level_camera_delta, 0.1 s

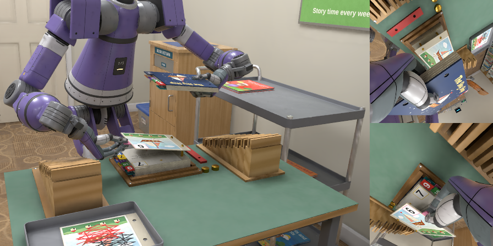R -169 430 1086, 85 1 53, -1 100 0, 0, tips 14 40 124, 18 53 125, 4 53 125, -13 49 122. L 44 270 1278, -83 -27 -49, 24 -96 14, 12, tips 16 -35 124, 21 -63 125, 4 -62 124, -13 -60 122. Base. Camera 538, 1 31 95, 100 -4 0

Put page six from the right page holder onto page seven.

R500502499499500501500t502523490i501485494m501494497 L500499500500500500488t501472487i499516494m500507497r501504499 B500500500
